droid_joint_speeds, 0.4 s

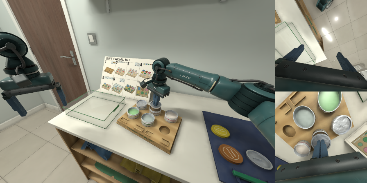R joints 94 21 -83 74 -90 97 -74, 548 -94 85, 4 1 -100, 80 60 4, 1. L joints 143 65 -125 105 -67 99 -115, 399 350 174, 0 0 -100, -50 87 0, 110. Torso joints 247. Base. Camera 120 1 401, 87 1 -49, 1 -100 0

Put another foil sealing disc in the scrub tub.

[-0.04, 0.06, -0.08, 0.11, -0.05, -0.16, 0.05, 1.00, 0.00, 0.00, 0.00, 0.00, 0.00, 0.00, 0.00, 0.00, 0.002, 0.000, 0.000, 0.000]
